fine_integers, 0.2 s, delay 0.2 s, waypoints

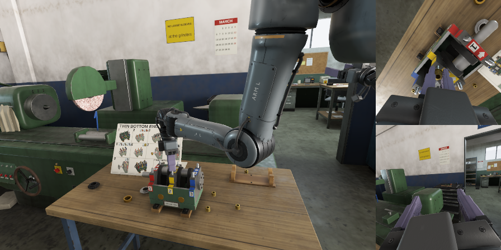R 535 -207 1333, 97 16 19, 14 -98 10, 80. L 372 521 988, -1 1 -100, 97 25 -1, 16. Base. Camera -355 419 1370, 96 3 -28, 2 -100 -5
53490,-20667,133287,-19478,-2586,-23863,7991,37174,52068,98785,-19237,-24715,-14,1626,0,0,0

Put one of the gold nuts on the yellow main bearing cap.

53483,-20666,133288,-19554,-2663,-23867,7991,37192,52071,97707,-19272,-24696,-87,0,14,18,0
